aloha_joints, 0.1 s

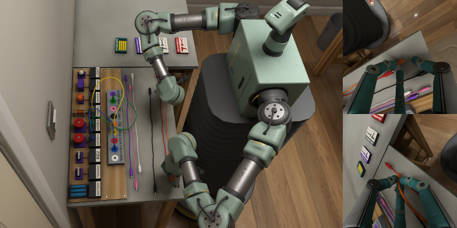R joints 80 10 -119 118 -150 138 151, 322 -174 48, 1 -68 -73, -1 73 -68, 1, tips 0 -12 147, 5 5 146, -5 4 145. L joints 67 55 -95 136 -149 104 140, 319 241 40, 0 4 -100, 1 100 4, 30, tips 0 38 146, 13 -8 147, -14 -8 147. Torso joints 390. Base. Camera 534 718 1297, -16 -51 -85, -99 10 12
[1.174, 0.959, -1.650, 2.376, -2.602, 1.822, 2.441, 0.21, 0.000, 0.038, 0.146, 0.013, -0.008, 0.147, -0.014, -0.008, 0.147, 1.401, 0.183, -2.081, 2.057, -2.624, 2.402, 2.632, 0.01, 0.000, -0.012, 0.147, 0.005, 0.005, 0.146, -0.005, 0.004, 0.145, 0.390, 0.000, 0.000, 0.000]

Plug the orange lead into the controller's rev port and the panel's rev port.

[1.173, 0.952, -1.650, 2.376, -2.606, 1.826, 2.447, 0.20, 0.000, 0.037, 0.146, 0.013, -0.008, 0.146, -0.013, -0.008, 0.146, 1.401, 0.308, -1.953, 2.167, -2.629, 2.318, 2.642, 0.00, 0.000, 0.002, 0.140, -0.008, -0.005, 0.136, 0.008, -0.005, 0.136, 0.390, 0.000, 0.000, 0.000]
